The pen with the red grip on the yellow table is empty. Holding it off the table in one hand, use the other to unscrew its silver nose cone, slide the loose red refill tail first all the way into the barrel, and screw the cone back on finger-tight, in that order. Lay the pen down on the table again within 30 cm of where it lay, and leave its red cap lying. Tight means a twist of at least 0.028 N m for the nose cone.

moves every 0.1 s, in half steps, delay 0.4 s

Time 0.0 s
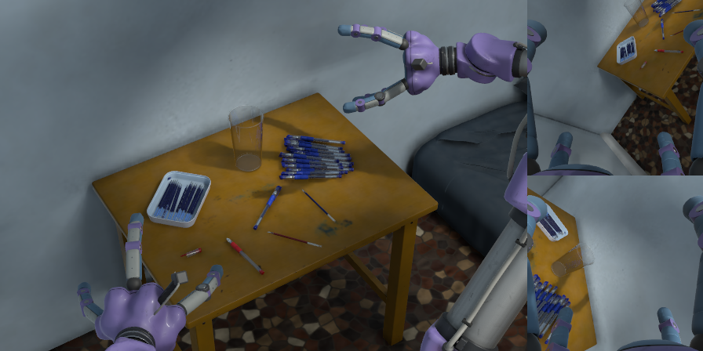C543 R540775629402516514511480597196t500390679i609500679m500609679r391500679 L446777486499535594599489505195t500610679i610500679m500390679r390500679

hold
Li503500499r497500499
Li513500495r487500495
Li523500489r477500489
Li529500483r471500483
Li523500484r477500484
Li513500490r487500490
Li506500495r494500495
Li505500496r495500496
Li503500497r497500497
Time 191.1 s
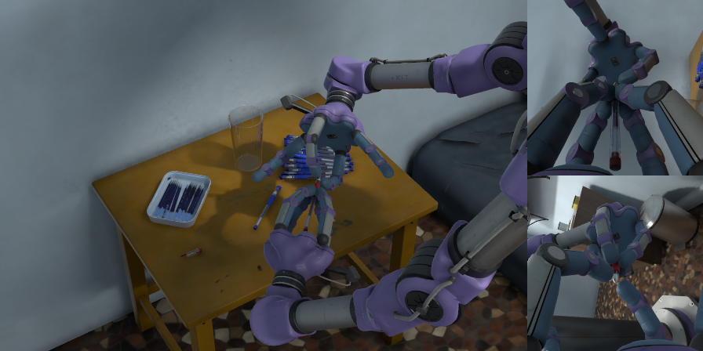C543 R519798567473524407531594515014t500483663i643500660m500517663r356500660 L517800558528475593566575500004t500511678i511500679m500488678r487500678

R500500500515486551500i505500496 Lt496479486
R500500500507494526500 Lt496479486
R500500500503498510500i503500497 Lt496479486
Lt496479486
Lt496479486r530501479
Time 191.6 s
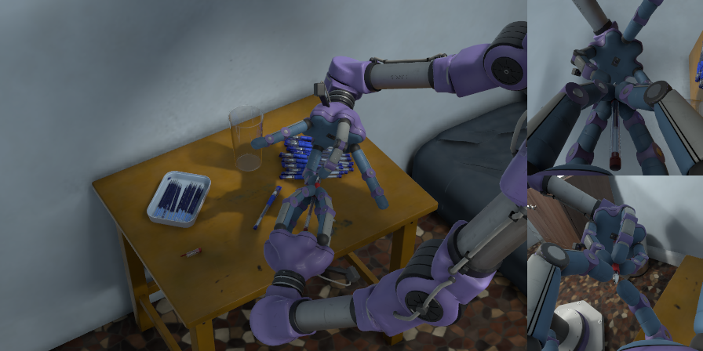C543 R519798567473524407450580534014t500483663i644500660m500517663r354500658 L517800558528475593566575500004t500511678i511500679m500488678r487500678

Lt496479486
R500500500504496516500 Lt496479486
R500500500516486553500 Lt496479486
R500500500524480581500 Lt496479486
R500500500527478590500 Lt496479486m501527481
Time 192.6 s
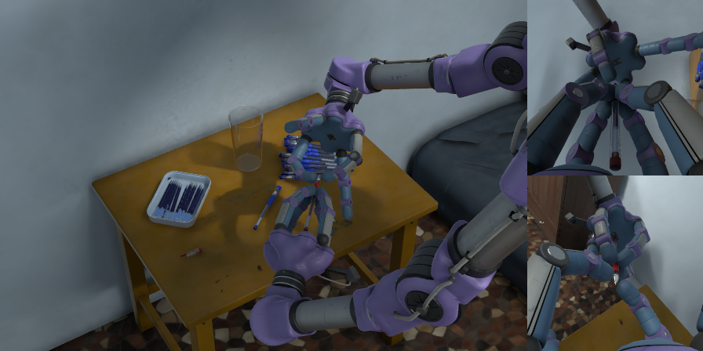C543 R519798567473523407409527533014t500483663i646500657m500517663r354500658 L517800558528475593566575500004t500511678i511500679m500488678r487501678

R500500500528476592500 Lt496479486
R500500500528478592500 Lt496479486
R500500500527478590500 Lt496479486
R500500500527478590500 Lt496479486m500527481
R498500501527476590500 Lt496479486
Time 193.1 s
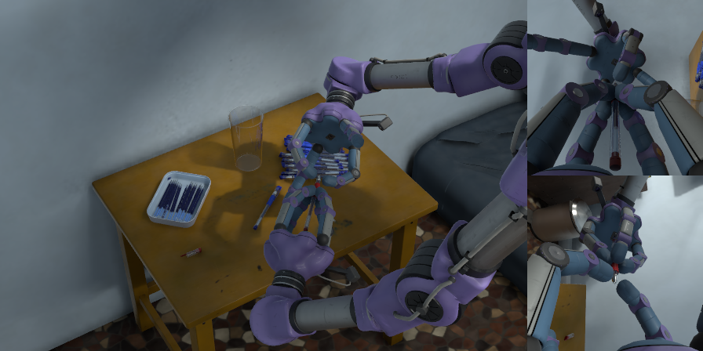C543 R519798567473523407424435506014t500483663i646500657m500517663r354500658 L517800558528475593566575500004t500511678i511500679m500488678r488501678

R500500500528476592500 Lt496479486
R498500501528478592500 Lt496479486
R502502499527478590500 Lt496479486
R500500500527478590500 Lt496479486
R500500500527478590500 Lt496479486
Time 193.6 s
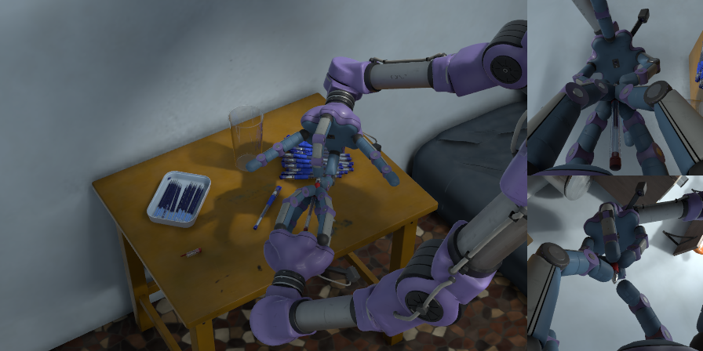C543 R519798567473523406491403478014t500483663i646500657m500517663r354500658 L517800558528475593566575500004t500511678i511500679m500488678r487501678

R500500500527478590500 Lt496479486
R500500500528478592500 Lt496479486
R500500500528478592500 Lt496479486
R500500500525480578500 Lt496479486
R498500501516486550500 Lt496479486
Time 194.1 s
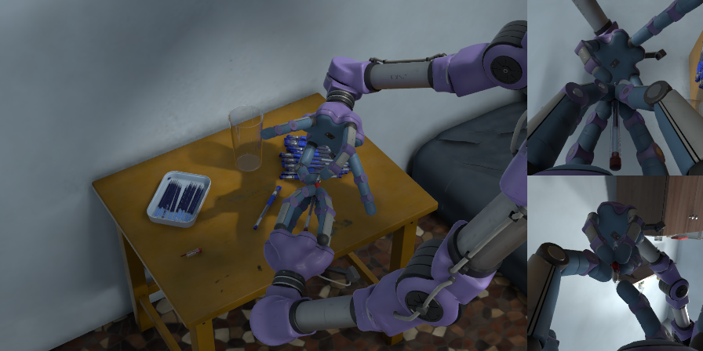C543 R519798567473523407576446465014t500483663i646500657m500517663r354500658 L517800558528475593566575500004t500511678i511500679m500488678r487501678

R500500500507494526500 Lt496479486
Lt496479486
Lt496479486
Lt496479486
R500500500500500500500 Lt496479486
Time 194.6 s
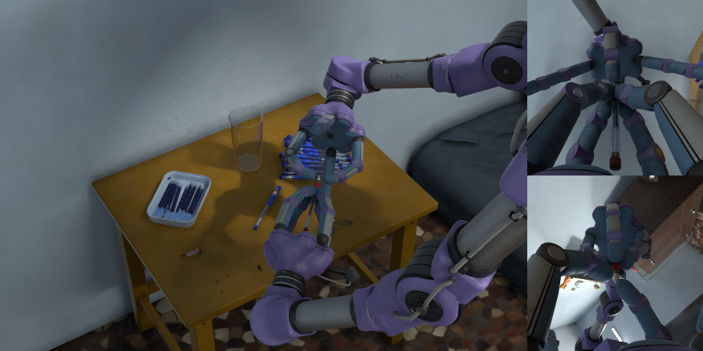C543 R519798567473524407596504473014t500483663i646500657m500517663r354500658 L517800558528475593566575500004t500511678i511500679m500488678r487501678

Lt496479486
Lt496479486
Lt496479486
Lt496479486r530500478
Rt500505500m500495500 Lt496479486
Lt496479486
Rt500505500m500494499 Lt496479486
Rt500505500m500494499 Lt496479486
Rt500502500m500495500 Lt496479486
Rt500501499i499500501m500498498 Lt496479486
R499500498t500502497i493500506m500495495r504500504 Lt496479486
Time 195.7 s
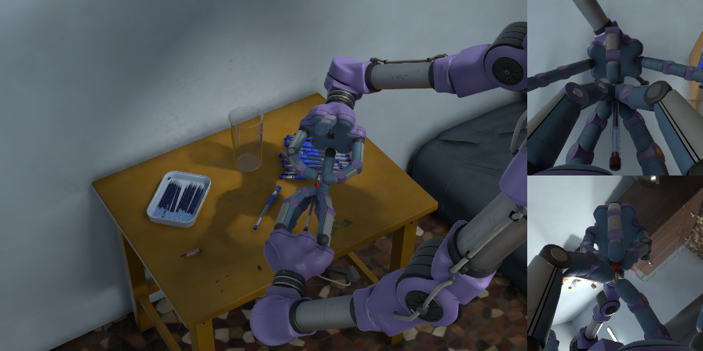C543 R519798567473524407596504473007t500487663i646500657m500514663r354500658 L517800558528475593566575500004t500511678i511500679m500488678r487500678

Rr507500506 Lt496479486
Rt500504497i492500506r508500506 Lt496479486
Ri492500506m500495497r508500506 Lt496479486
Ri492500506r508500506 Lt496479486
Rt500504498i492500505r508500505 Lt496479486
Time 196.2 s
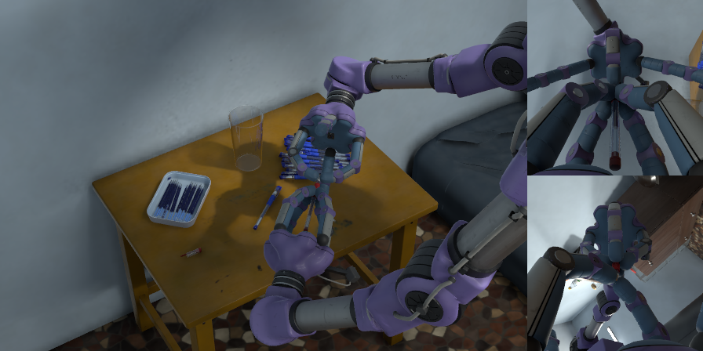C543 R519798567473524407596504473002t500489663i642500661m500510662r357500661 L517800558528475593566575500004t500511678i511500679m500488678r487500678

Ri492500505r508500505 Lt496479486
Rt500506496i492500505m500492494r507500504 Lt496479486
Rt500508493i493500504m500487490r508500504 Lt496479486
Rt500509493i492500504m500486489r508500504 Lt496479486
Ri493500504r508500504 Lt496479486
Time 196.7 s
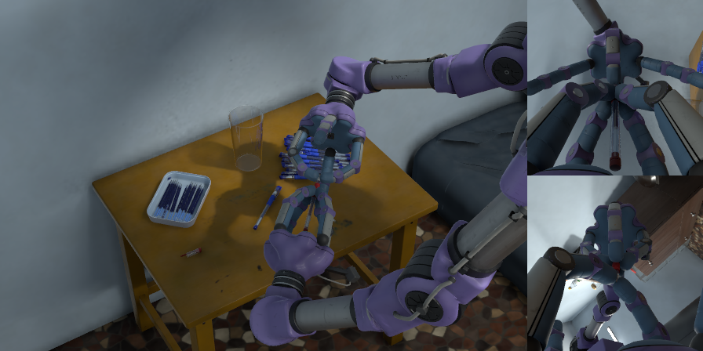C543 R519798567473524407596504473002t500489663i631500669m500511663r369500669 L517800558528475593566575500004t500511678i511500679m500488678r487500678

Ri494500503r506500503 Lt496479486
Ri495500502 Lt496479486
Lt496479486
Rt500513489i501500500m500480483r499500500 Lt496479486
Rt500518484m500473475r499500500 Lt496479486i470500478
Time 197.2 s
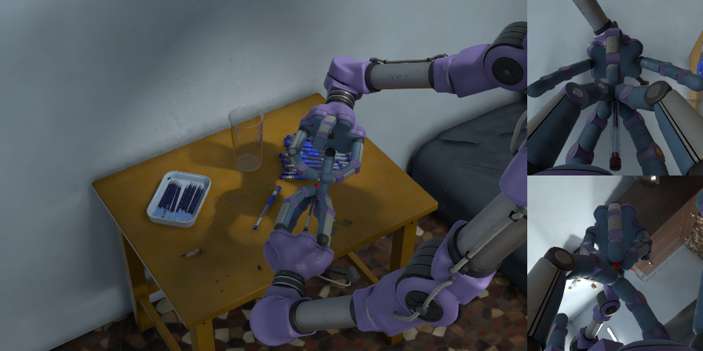C543 R519798567473524407596504473001t500490663i620500675m500511663r380500675 L517800558528475593566575500004t500511678i511500679m500488678r487500678

Rt500519483i501500500m500472473r501500500 Lt496479486
Ri498500501r502500501 Lt496479486
R500500500496502489500r502500501 Lt496479486
R500500500490508465500 Lt496479486
R500500500483514441500 Lt496479486
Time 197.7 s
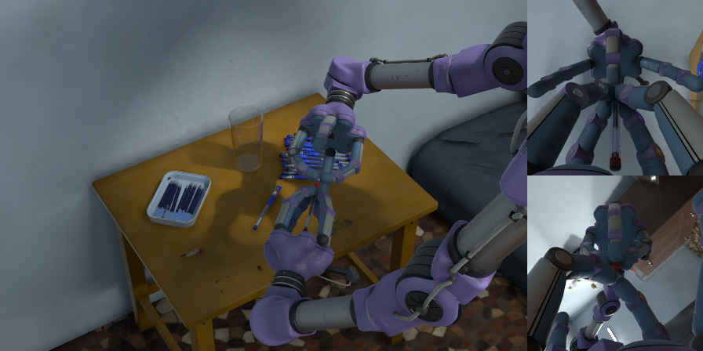C543 R519798567473524407596504473001t500490663i618500676m500511663r381500676 L517800558528475593566575500004t500511678i511500679m500488678r487500678

R500500500477520421500 Lt496479486
R499500498474522412500 Lt496479486
R500500500473524410500 Lt496479486
R500500500473524410500 Lt496479486r530500479
R500500500473522410500 Lt496478485i468501476m500529479r532500477
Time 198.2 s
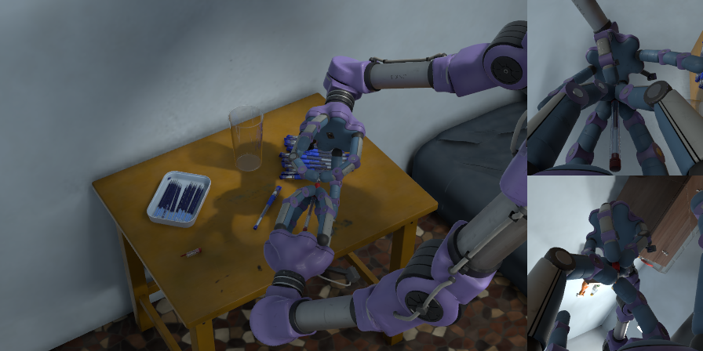C543 R519798567473524407587464466001t500490663i617500677m500511663r384500677 L517800558528475593566575500004t500511678i511500679m500488678r487500678

R499500498475520418500 Lt496478485
R499500498485512449500 Lt496478485
R502500499494504481500 Lt496478485
Lt496475482i465500472m500533475r535500472
Lt496475482
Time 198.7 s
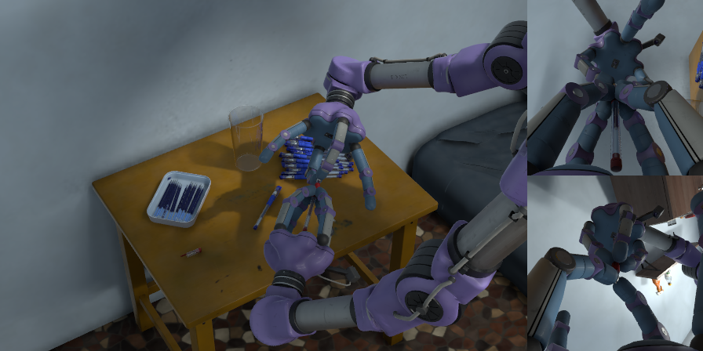C543 R519798567473524407530410469001t500490663i617500677m500511663r384500677 L517800558528475593566575500004t500511678i511500679m500488678r488500678

R500500500500502496500 Lt496474481i463500470m500534474r537500471
R499500498490510465500 Lt496474481
R499500498481516437500 Lt496474481
R500500500485512451500 Lt496474481
Lt496472479i460501466m501538469r540500467
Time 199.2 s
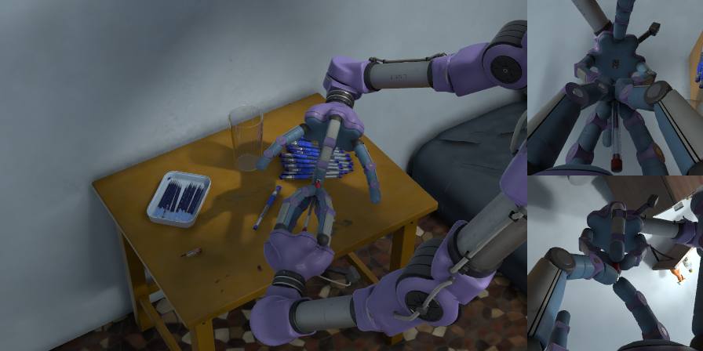C543 R519798567473524407513405472001t500490663i617500677m500511663r384500677 L517800558528475593566575500003t500511678i511500678m500488678r488500678

Lt496472479
Lt496472479
R499500498498500496500 Lt496472479
R499500498493506479500 Lt496472479
R500500500489510463500 Lt496472479
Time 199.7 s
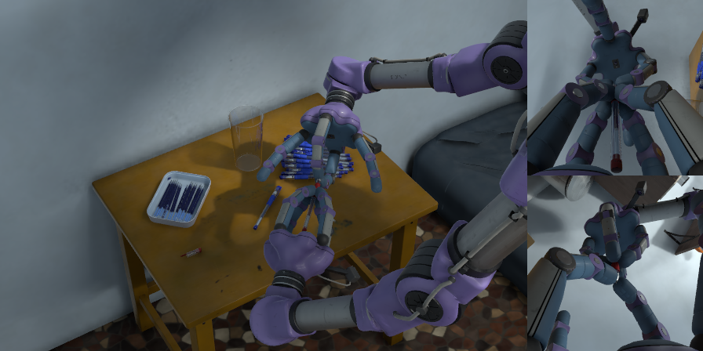C543 R519798567473524407481404481001t500490663i617500677m500511663r384500677 L517800558528475593566575500003t500511678i511500678m500488678r488500678

R502500499493508470500 Lt496472479
Lt496472479
Lt496472479
Lt496472479
R499500498498500496500 Lt496472479
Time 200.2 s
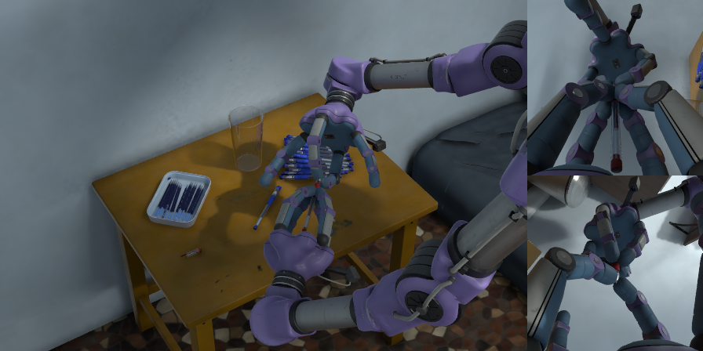C543 R519798567473524407462408487001t500490663i617500677m500511663r384500677 L517800558528475593566575500003t500511678i511500678m500488678r488500678

R499498498493506479500 Lt496472479
R500498500489510463500 Lt496472479
R500500500491508471500 Lt496472479
Lt496472479
R500500500499500498500t500519482i499500500m497472474r501500500 Lt496472479
Lt496472479
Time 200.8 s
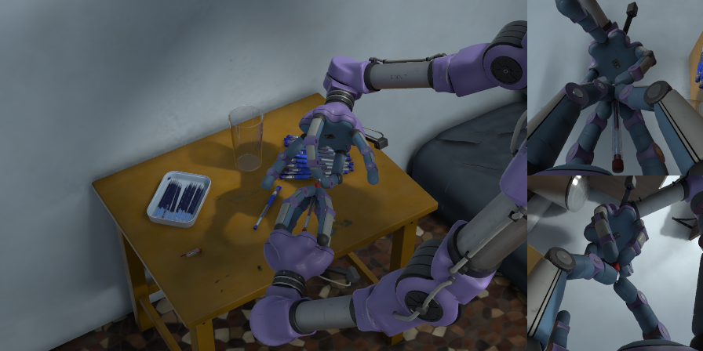C543 R519798567473524407456411490001t500490663i617500677m501511663r384500677 L517800558528475593566575500003t500511678i511500678m500488678r488500678

Lt496472479
R499500498498500496500 Lt496472479
R499500498493506479500 Lt496472479
R499500498489510463500 Lt496472479
R502500499493508470500 Lt496472479
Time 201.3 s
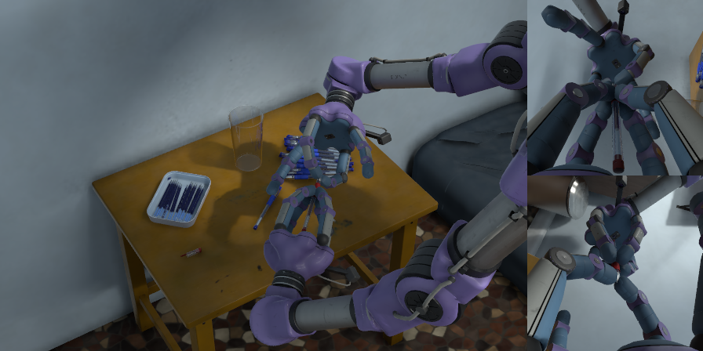C543 R519798567473524407444417495001t500490663i615500677m502511663r385500677 L517800558528475593566575500003t500511678i511500678m500488678r488500678

Lt496472479
Lt496472479
Lt496472479
Lt496472479
Lt496472479
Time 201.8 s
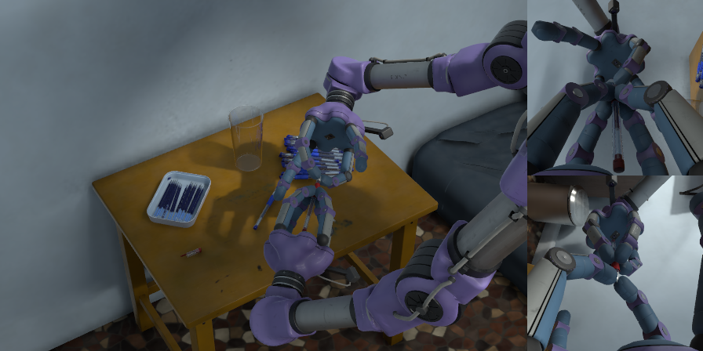C543 R519798567473524407430429502001t500490663i615500677m502510663r385500677 L517800558528475593566575500003t500511678i511500678m500488678r488500678

Lt496472479
Lt496472479
Lt496472479
Rt501519482m496473474 Lt496472479
R499498498498500496500 Lt496472479
R499498498493506479500 Lt496472479
R499500498489510463500 Lt496472479
R500500500491508471500 Lt496472479i460502466
Lt496472479r539499468
Lt496472479
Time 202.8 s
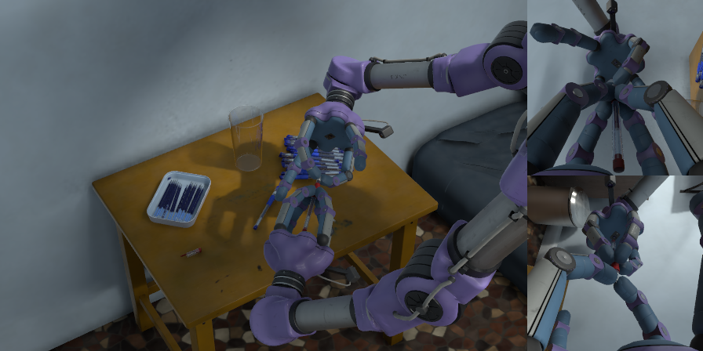C543 R519798567473524407427431503001t500490663i615500677m501510663r385500677 L517800558528475593566575500003t500511678i511500678m500488678r488500678

Lt496472479
Rt501515486m497478481 Lt496472479
Rt500505496m499492495 Lt496472479r540499467
R499500498499500498500t500499500m500501500 Lt496472479
Rt500497500m500503500 Lt496474481i463502469m502535472r537499471
Rt500495500m500506500 Lt496476483i466503473m502532476r533499475
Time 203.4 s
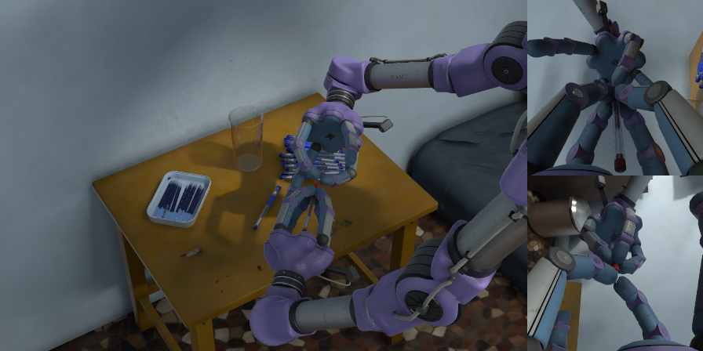C543 R519798567473524407417444510001t500490663i615500677m501510663r385500677 L517800558528475593566575500003t500511678i510500678m499488678r488501678

Rt500493500i514500493m500507500r486500493 Lt496480487i470503479m502527481r530499479
Ri521500489m499504500r479500489 Lt496480487
Rt500498500i522500486r483500490 Lt496480487
Rt500501500i515500490r484500489 Lt496479486i470502478
Ri506500495r488500491 Lt496479486
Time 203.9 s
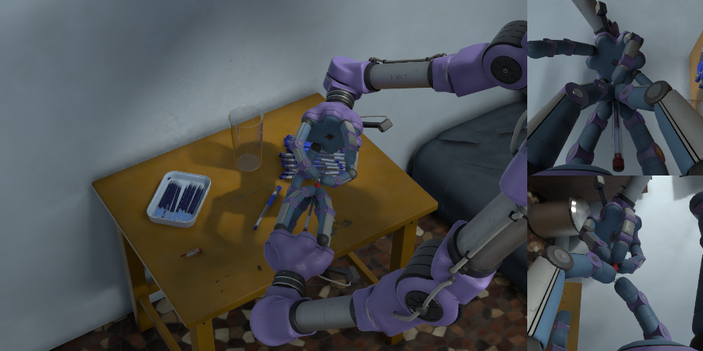C543 R519798567473523407417445510007t500487663i615500677m501513663r385500677 L517800558528475593566575500003t500511678i510500678m499488678r488501678

Rr490500492 Lt496479486i470501478
Ri505500496 Lt496479486m500527481
Lt496479486
R501500502i505500496r496500497 Lt496479486
R504496511i505500496 L496500500496502500500t496479486
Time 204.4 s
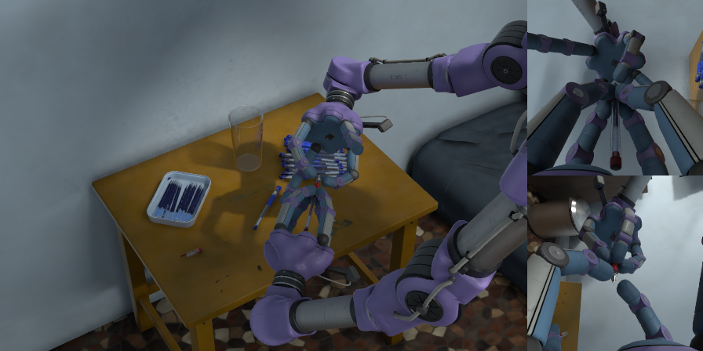C543 R519798567473523407417445510014t500483663i638500664m500517663r359500662 L517800558528475593566575500004t500511678i511501679m500488678r488500678

R508494523r497500497 L492502498493504499500t496479486
R509492529 L489502497491504500500t496479486
R508494527501500497500i502500498 L489504497492504502500t496479486
R502498517505502488500 L489502497492504502500t496479486
R493502504509504475500 L490502499491504500500t496479486
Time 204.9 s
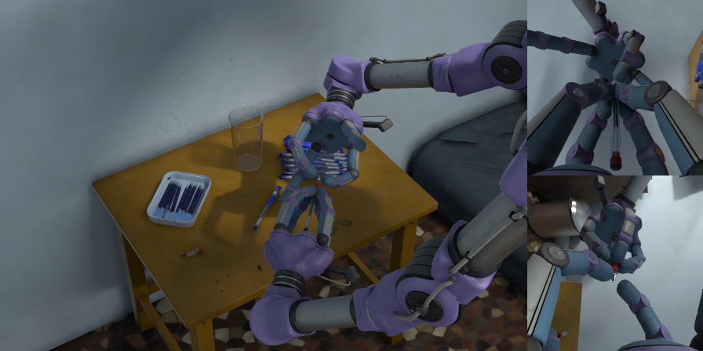C543 R519797568473523407417445510014t500483663i644500660m500517663r355500658 L516800558529477593566575499004t500511678i511501679m500488678r488500678

R490504494509506467500 L492502498491504500500t496479486
R490504494511506466500i503500497 L491504496492504502500t496479486
R490504494511508466500 L489502497490504503500t496479486
R487504493511510466500t500496500m500504500 L490502499489504501500t496479486
R489506492512510468500 L492502498491504500500t496479486r530500479
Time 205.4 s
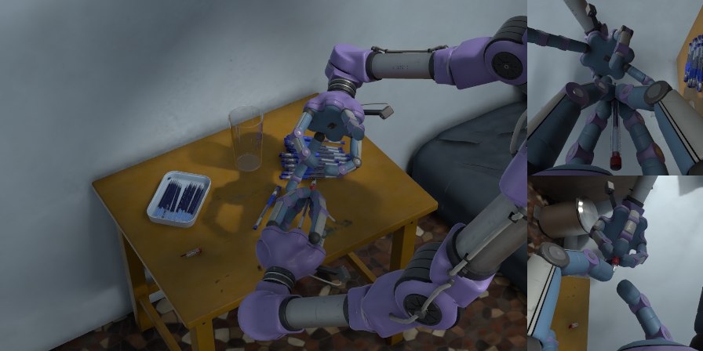C543 R520797573475531408411455510014t500483663i644500660m500517663r354500657 L514801557533485593565575489004t500511678i511501679m500488678r488500678

R488506495514510467500 L492502498492504502500t496479486
R489506492514512467500 L490502499492504502500t496479486i470500478
R489504492513512470500 L490502499491504500500t496479486
R489504492513514470500 L489502497491504500500t496479486
R487504493515514469500 L489502497490504503500t496479486
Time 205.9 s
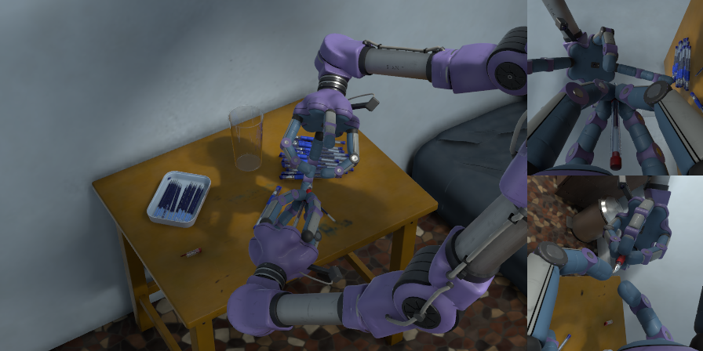C543 R517799572479548415402483514020t500480663i644500660m500520663r354500657 L511802556537493593564575481004t500511678i511501679m500488678r488500678

R489506492515514469500 L490502499492504502500t496479486
R490506494516516471500 L490504499491504500500t496479486
R489506492515518473500 L490504499491504500500t496479486
R489504492514516476500 L492502498492504502500t496479486
R493504495509510484500 Lt496479486
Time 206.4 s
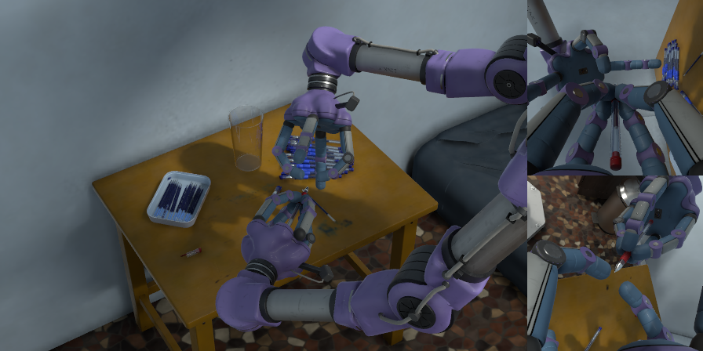C543 R514801570486564424404510526022t500479663i644500660m500521663r354500657 L509803556540501592561574472004t500511678i511500679m500488678r488500678

Lt496479486
L500500500t496479486
Lt496479486
Lt496479486
R498500496502498499500 Lt496479486i469501477
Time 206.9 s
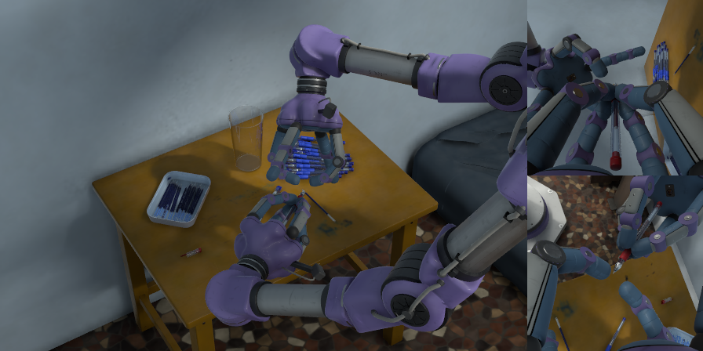C543 R512802569490574433412525540022t500479663i644500660m500521663r354500657 L507804555543507590560573466004t500511678i511500679m500488678r488500678

R494502489504496498500 Lt496479486
R491508480 Lt496479486
R492512473502498499500 Lt496479486
R494512476 Lt496479486
R492508482 Lt496479486
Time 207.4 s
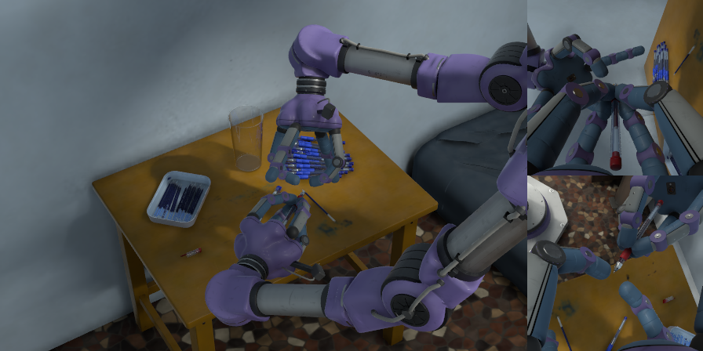C543 R512802569491574434412525540022t500479663i644500660m500521663r354500657 L507804555543507590560573466004t500511678i511501679m500488678r488500678

R495506487 Lt496479486
R497504490 Lt496479486
R499502494 Lt496479486
Lt496479486
Lt496479486
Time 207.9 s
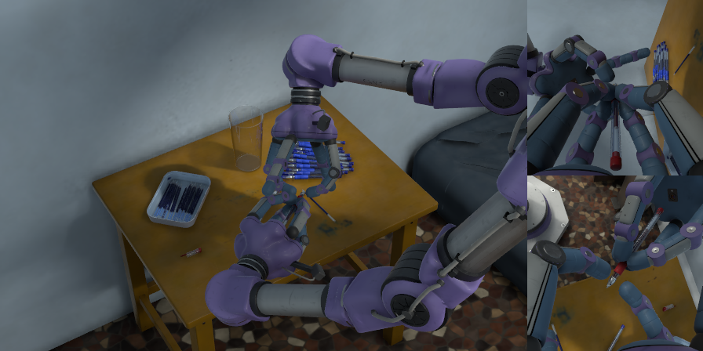C543 R510805563493575435411525538022t500479663i644500660m500521663r354500657 L507804555543507590560573466004t500511678i511501679m500488678r488500678

Rt500506500i502500498m500495500 Lt496479486
Lt496479486
Rt500506500m500494500 Lt496479486
Rt500506499i503500497m500494499 Lt496479486
Rt500506500m500494500 Lt496479486
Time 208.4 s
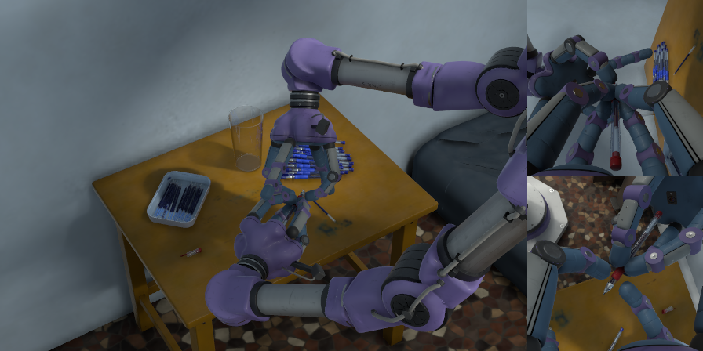C543 R510805562493575435411525538022t500480663i644500660m500521663r354500657 L507804555543507590560573466004t500511678i511501679m500488678r488500678

Rt500500499m500495500 Lt496479486
Rt500501498m500498498 Lt496479486
Rt500503496i501500499m500496495r505500504 Lt496479486i469500477
Rt500505497i497500502r507500506 Lt496479486
Ri495500504m500496497r508500506 Lt496479486
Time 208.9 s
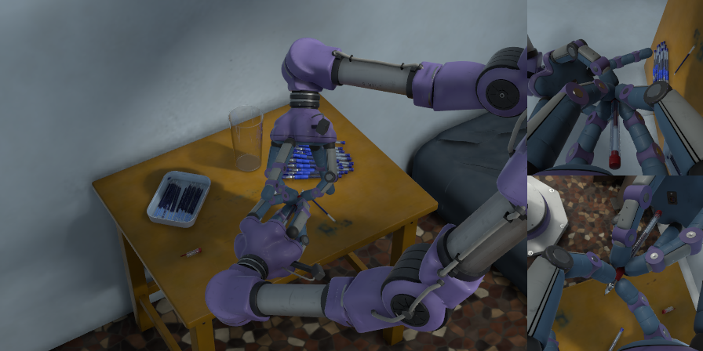C543 R510805562493575435411525538006t500488664i642500661m500513663r354500657 L507804555543507590560573466004t500511678i511501679m500488678r488500678

Ri495500504r508500506 Lt496479486
Ri498500502r508500506 Lt496479486
Ri499500501r508500505 Lt496479486
Rr508500505 Lt496479486
Ri502500498r505500503 Lt496479486
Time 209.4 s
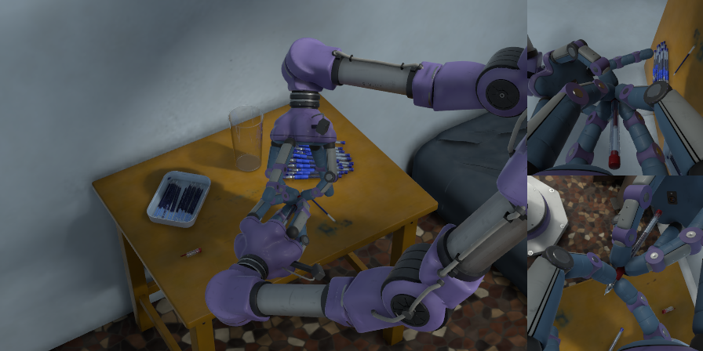C543 R510805562493575435411525538004t500488663i636500666m500512662r360500662 L507804555543507590560573466004t500511678i511500679m500488678r488500678

Ri504500497r499500500 Lt496479486
Ri506500495r496500498 Lt496479486
Rr495500497 Lt496479486
Lt496479486
Lt496479486m500527482
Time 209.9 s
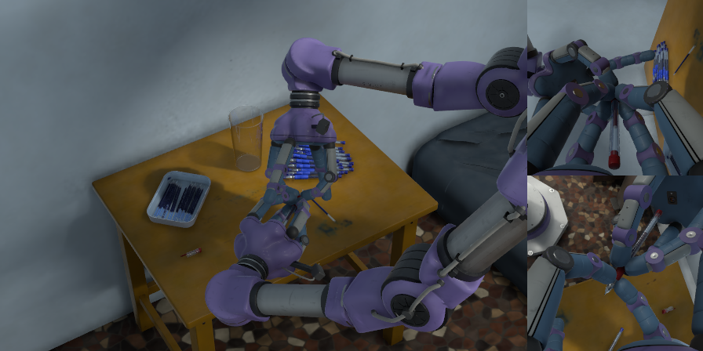C543 R510805562493575435411525538004t500488663i633500669m500512662r371500670 L507804555543507590560573466004t500511678i511500679m500488678r488500678

Ri506500495r498500499 Lt497484490i476501484m500521487r523500485
Lt499494497i491500495m500507496r508500496
Lt500501500i501500500m500499500r499500500
Lt500503500i503500500m500497500r497500500
Lt500505499i505500499m500496499r495500499
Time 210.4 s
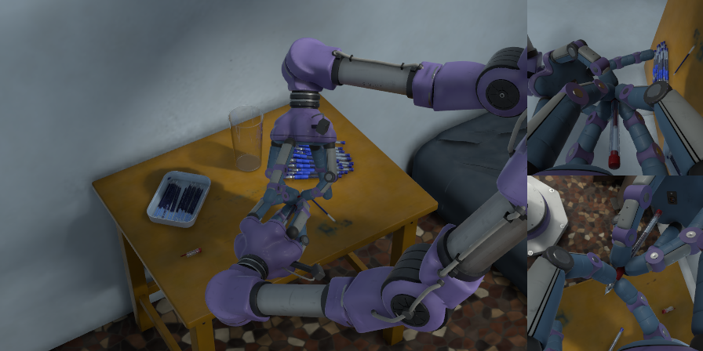C543 R510805562493575435411525538004t500488663i633500668m500512662r366500667 L507804555543507590560573466004t500511678i511500679m500488678r488500678

Lt500510499i511500499m500490500r490500500
Lt500509500r490500501
Lt500505501i507500501m500495501r495500501
Rt500504497i504500497m500494496r501500500 Li502500501
hold
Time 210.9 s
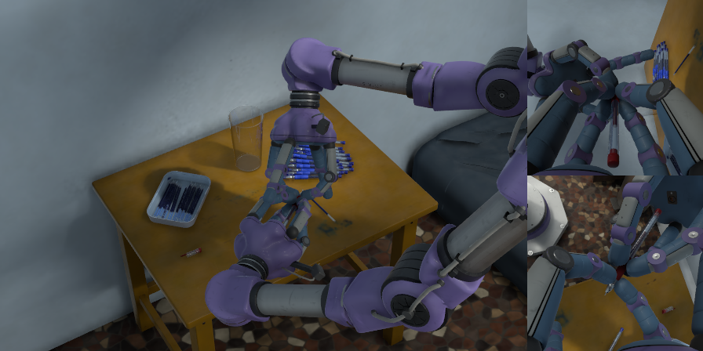C543 R510805562493575435411525538004t500489662i634500667m500512662r365500666 L507804555543507590560573466012t500516678i515500678m500484678r483500678

Rt500505497i503500498m500492495r503500502
Rt500505496i501500499m500492494r505500503
Rt500506496i499500500m500491494r506500504
Rt500507495i498500501m500490493r505500503 L499500498
Ri495500503m500489492r504500503 L495500491
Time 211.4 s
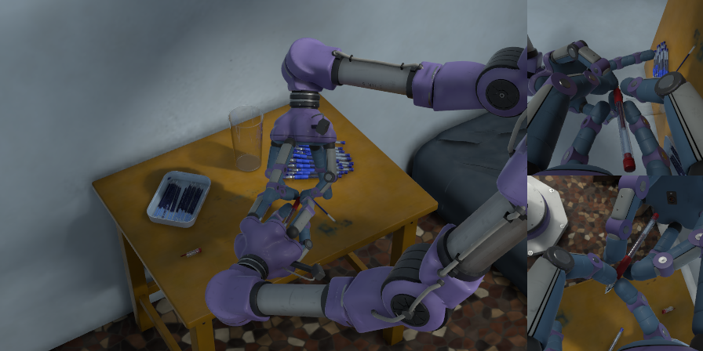C543 R510805562493575435411525538004t500489662i636500666m500512662r366500667 L507804555543507590560573466026t500523679i523500679m500477678r477500679

Rt500508494i492500505m500488491r504500502 L489498481
Ri492500505m500487490r505500503 L480496459
Rt500509493i492500505m500486489 L471496438
Ri492500504m500485489r504500502 L465496428
Rt500510492i493500504m500485488r504500502 L465496428
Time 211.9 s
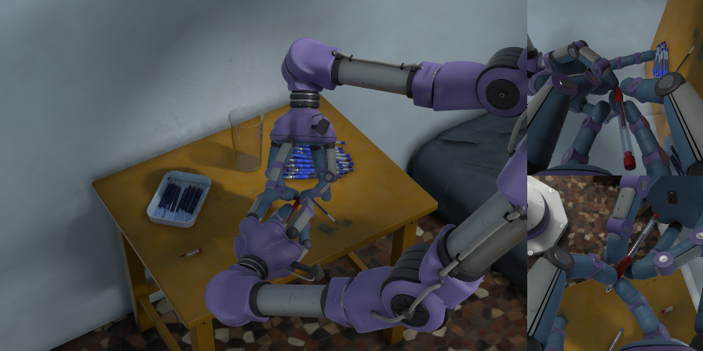C543 R510805562493575435411525538004t500489663i633500668m500512663r373500671 L506804554543507590560573466025t500523679i523500679m500477678r477500679

Ri494500503m500484488r505500502 L466494430
Ri495500502r504500502 L469494435
L480496459
Ri497500501r503500501
L500500500
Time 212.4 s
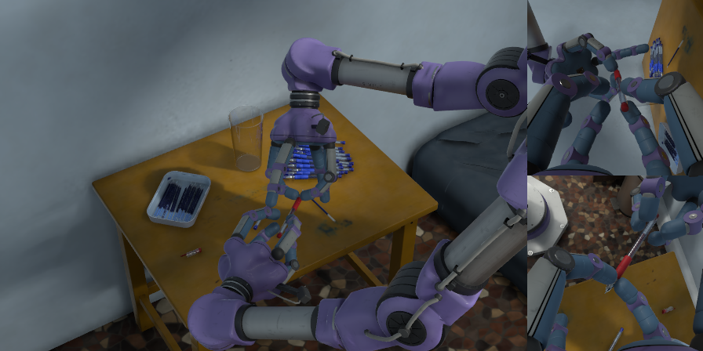C543 R510805562493575435411525538004t500489663i622500674m500512663r379500674 L499803539543507590560573466025t500523679i523500679m500477678r477500679

hold
R501502502501502502500
R508508507505514502500
R516518512512528500500
R519522514513534499500
